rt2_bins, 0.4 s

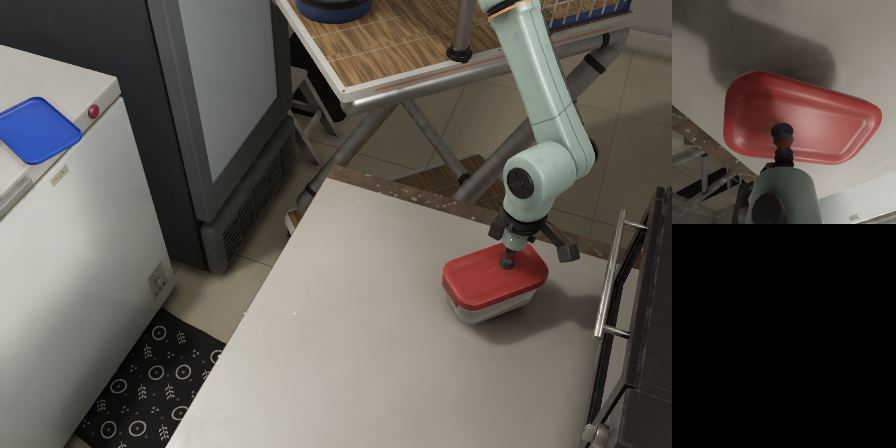R 242 651 79, 10 5 -99, 85 51 11, 0. Camera 780 1215 1021, -25 -61 -76, -92 38 0

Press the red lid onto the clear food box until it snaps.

0 128 128 117 128 128 128 255
